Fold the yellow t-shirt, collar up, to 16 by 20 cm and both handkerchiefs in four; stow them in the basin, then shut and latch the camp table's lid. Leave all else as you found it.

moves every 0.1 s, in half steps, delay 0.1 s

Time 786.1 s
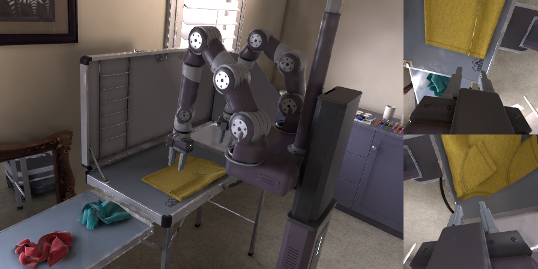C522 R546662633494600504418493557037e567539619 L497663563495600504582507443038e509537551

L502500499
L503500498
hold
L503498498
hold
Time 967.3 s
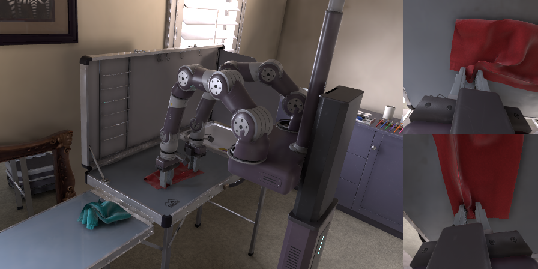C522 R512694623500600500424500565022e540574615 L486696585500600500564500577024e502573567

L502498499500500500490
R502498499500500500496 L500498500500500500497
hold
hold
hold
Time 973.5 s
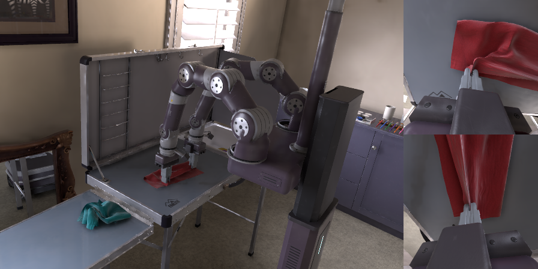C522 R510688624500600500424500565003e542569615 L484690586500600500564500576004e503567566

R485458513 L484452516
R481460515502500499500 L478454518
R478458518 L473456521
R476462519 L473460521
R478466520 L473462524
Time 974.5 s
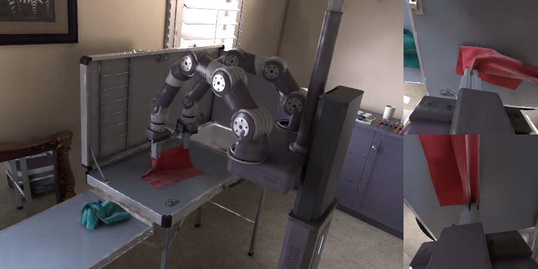C522 R498670635496600504424494565003e544561617 L470669599496600503564500577004e504558564

R480488516503500505500 L478486518502500506500
R490492510 L490492510502500503500
hold
L502498499
hold
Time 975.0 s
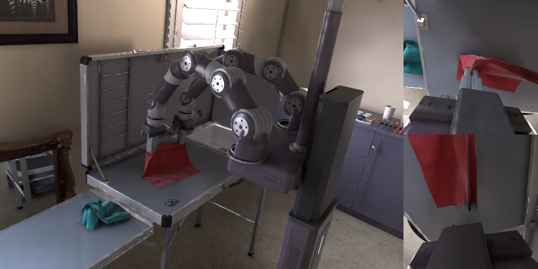C522 R494668638493600505424491564003e543561618 L466667602493600505564501576004e503559564

hold
R499488506501498502500 L499488506501500502500
R497474514503498505500 L498478511502500503500
R496462519505498507500 L495468518505498507500
R493456525506498505500 L493460522506496508500
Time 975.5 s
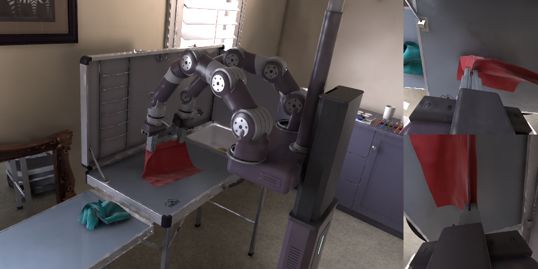C522 R493665640490599507424488563003e545558618 L465664604491599506564501577004e505556564

R489452527506496505500 L490456524506496508500
R488452525506496508500 L487458523505498507500
R484452523506498508500 L484458523505498507500
R483454521507498507500 L483458521506496508500
R482454520507496507500 L481458518506496508500
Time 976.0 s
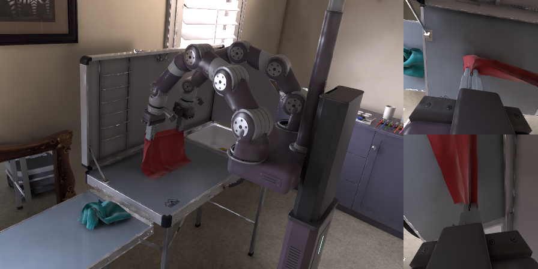C522 R489652647483598512423480560003e549552619 L461653611484598511562501579004e507552564

R479454519506498508500 L478456518507498507500
R473450521506500508500 L474452518506500508500
R467446523507500507500 L468448520507500510500
R465446524507500507500 L465444524507500510500
R467450523507500510500 L468448520506500508500
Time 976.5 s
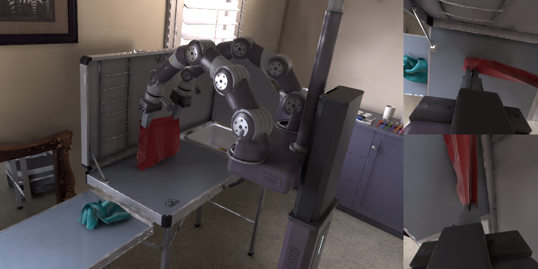C522 R482639653476596517424471558003e550549619 L454640617476596517561501579004e508549563

R473458521507500510500 L471456518507500510500
R483470514506500508500 L482470512506500508500
R497490502 L495492503
R510512493499500498500 L510514493497498499500
R523534484497500495500 L522534482495498496500
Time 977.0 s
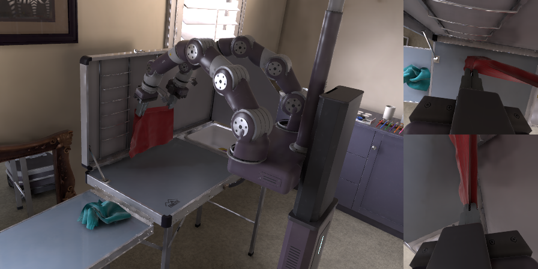C522 R477632656471593521426464557003e550548619 L449634620471594521561501579004e508548562

R531546478495500493500 L531546478495500493500
R535546476494500492500 L535546476494500492500
R535540476494500492500 L533538477494500492500
R535538476494500492500 L533538477494500492500
R535536476494500492500 L532536476494500492500
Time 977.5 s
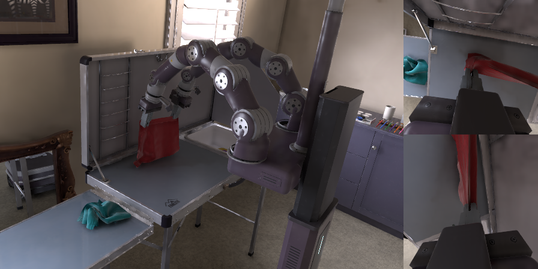C522 R485644651477596516424472558003e550549618 L457645615478596516561501579004e508550563

R535536476494500492500 L535536476494500492500
R536536478494500492500 L535536476494500492500
R536534478494500492500 L535536476494500492500
R536534475493500490500 L536536475494500492500
R536534475496500491500 L536532475494500492500
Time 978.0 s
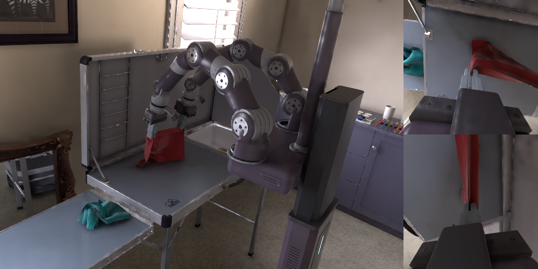C522 R494654644485598511422481559003e550552618 L466656609485598511561501579004e508552564

R536532475496500491500 L536532475494500492500
R536532475494500492500 L536534475494500492500
R536532475494500492500 L535532476494500492500
R536534475494500492500 L535534476494500492500
R536534475494500492500 L535534476494500492500
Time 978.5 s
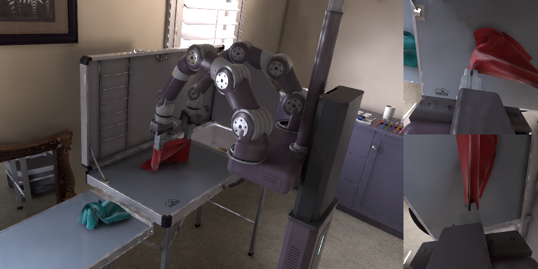C522 R503664638493600506421491560003e549554618 L475665602492600505561500579004e508554565

R536534475494500492500 L536534475494498492500
R536534475494500492500 L536534475494498492500
R538534474494500492500 L536534475494500492500
R536532475494500492500 L536534475494500492500
R536532475494500492500 L536532475494500492500
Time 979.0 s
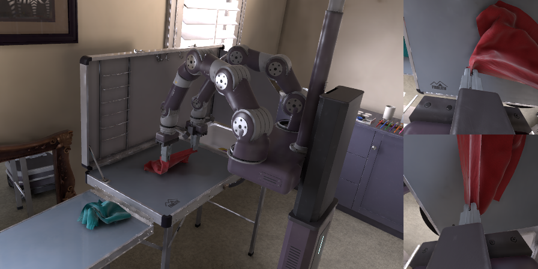C522 R512674631500600501420500560003e547559617 L484675595500600500561500579004e508559567

R538532474494500492500 L538532474494500492500
R538528474494500492500 L538530474494500492500
R540526473495500493500 L538526474495500493500
R543524471495500493500 L543522471495500493500
R544520469494500495500 L546520468497500492500
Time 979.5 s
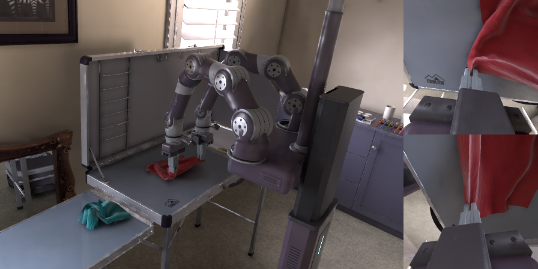C522 R522682624508600496421509560003e546563617 L494684588507600494561500580004e508563568

R544516469497500495500 L543518471498500494500
R541518472498500497500 L540520473498500497500
R521528485502500503500 L520528486502500503500
R498536501507500510500 L498536501507500510500
R487534509509500513500 L487534509510500515500
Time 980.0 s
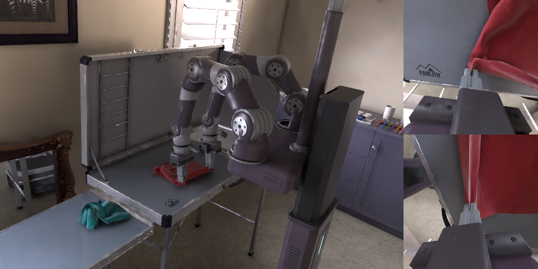C522 R531689619508600495421510560003e545567615 L502690582508599494561500580004e509567570

R485522510510500515500 L486524507510500515500
R493510505507500510500 L491510504507500510500
hold
L502498499
hold
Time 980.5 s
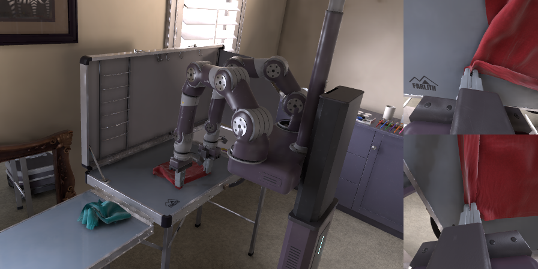C522 R528694620500600500420500561003e544569615 L500695584500600500561500580004e509569570

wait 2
R500500500 L502500499
hold
R503500501
L502500499
R502500499
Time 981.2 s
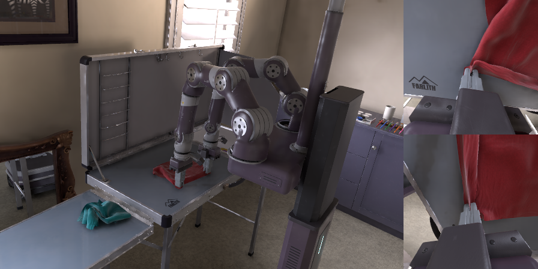C522 R528694620500600500420500561003e544570615 L500695584500600500561500580004e509570570

R502502499
R502502499500500500506 L501500497500500500505
R503500498 L498500494
R505498497501500502507 L495498493500500500509
R507498495 L495498493
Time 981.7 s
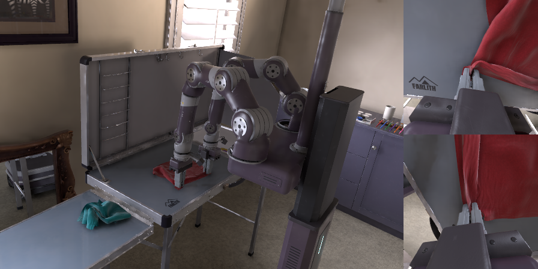C522 R528695620500600500420500561014e544570615 L500695583500600500561500579018e509570570

R508500494500500500507 L497500492500500500508
R508500494 L496500491
R507500495500500500507 L496500491500500500508
R507500495 L496500491
R507500495 L497500492
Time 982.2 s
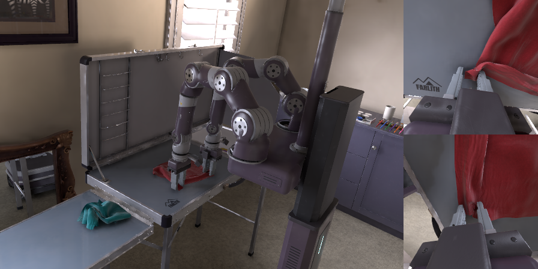C522 R530695619500600500420500561028e545570614 L498696581501600500561500579034e507570568

R505500497
hold
hold
hold
hold
R501480497 L501480497
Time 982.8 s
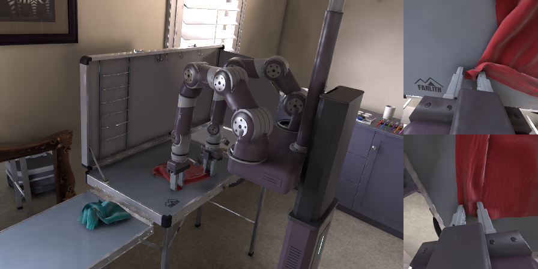C522 R531695619500600500420500561028e545570614 L498696581501600500561500579034e507570568

R502460499 L501460497
R502448499 L502448499501506502500
R502444499 L502444499498514501500
R498448501 L500446500498524501500
R497454502499500498503 L498452501500532500503
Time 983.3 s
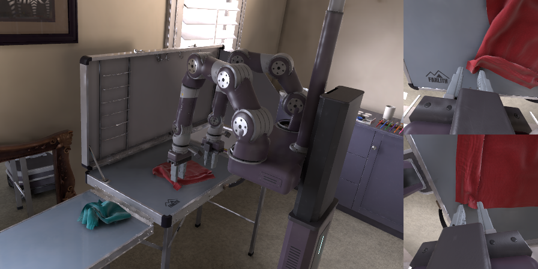C522 R530682619500600501420499561028e549558613 L498683581500600500569500573034e510558565

R493456505 L496456501500534500500
R495458506500500500503 L494456499499534498500
R493458507 L491456501499534498500
R490458507 L491458501500534500500
R487462509 L489460502500534500500
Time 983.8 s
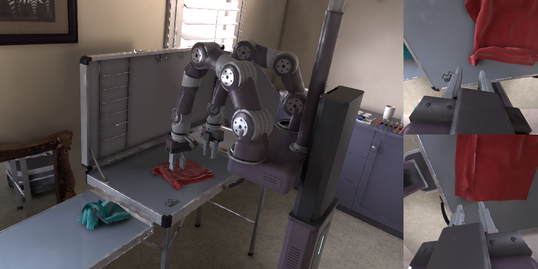C522 R528671621500600500420499561033e553549612 L495671581500600500588500547037e513549561

R486464512 L487462502500534500500
R483466514 L482466502500534500500
R483470514500500500503 L482470502500534500500
R481474515 L482472502500534500500
R479476515500500500505 L479472505500536500503
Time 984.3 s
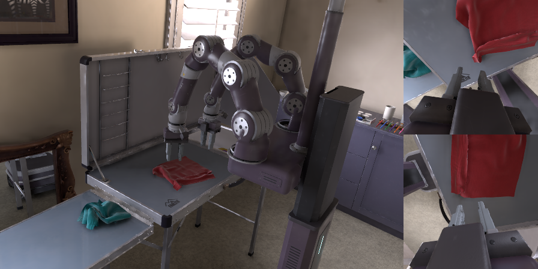C522 R523662624500600500420500561036e556545613 L491662582500600500599500515037e513544557

R477478516 L477476506498534501500
R476482519 L476482504498534501500
R473486521 L475486505500534500500
R475490520 L473488504500532500500
R478494518 L478492503500526500500
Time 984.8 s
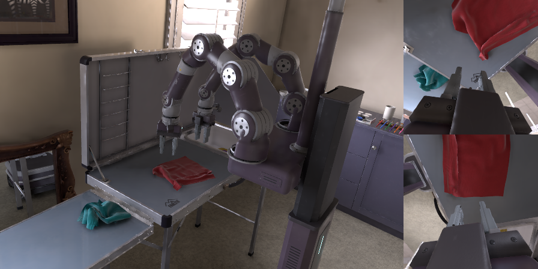C522 R516658630500600500420500561038e555545614 L483658584500600500599500483040e511543556

R483496514 L484496501501520502500
L491498501501512502500
hold
R502498499
hold
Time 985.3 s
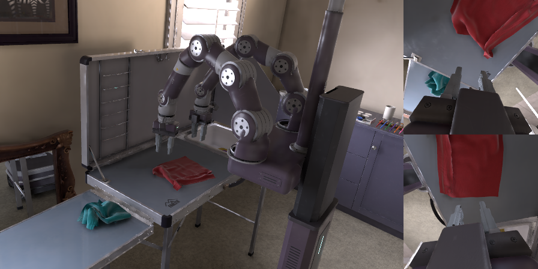C522 R514658632500600500420500561038e554546615 L481658585499600500596501473040e510543555

hold
R502508499e499512503 L502508499e498510501
R502524499e499528503 L502524499e498528501
R502540499e498542501 L502540499e498542501
R502548499e497548502 L502548499e496548505
R502548499e495548503 L502546499e496546505
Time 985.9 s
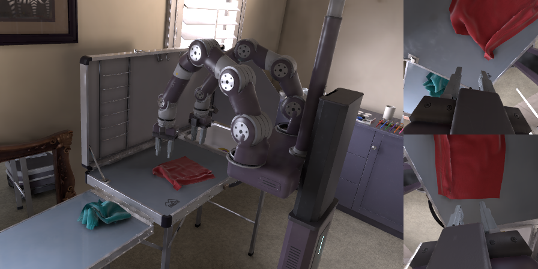C522 R514664632500600500420500561038e553554616 L481664585499600500596501474040e510551556

R502542499e497544502 L502542499e497544502
R502536499e499540503 L502536499e500540500
R502528499e503536501 L502530499e503536498
R502514499e504524499 L502516499e505524497
hold
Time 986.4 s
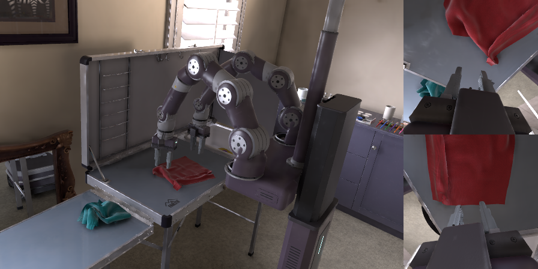C522 R514675632500600500420500561038e554564615 L481675585499600500596501474040e510561555

hold
hold
hold
R513504487500502500495 L496500512500504500493
R527508472500506500482 L490504524501508502480
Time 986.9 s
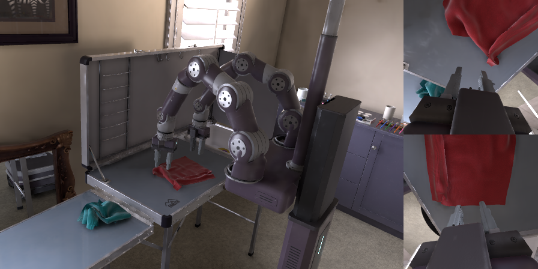C522 R514675631500600500421500561038e554563615 L481675585499600500596501473039e510561556

R538512457500512500500 L485508535502510503500
R549516447499514498489 L479508544504514502489
R551516443499514498500 L476508546504514502500
R549516444498514501492 L476510546504514502493
R540514453498512501500 L481508540503512505500
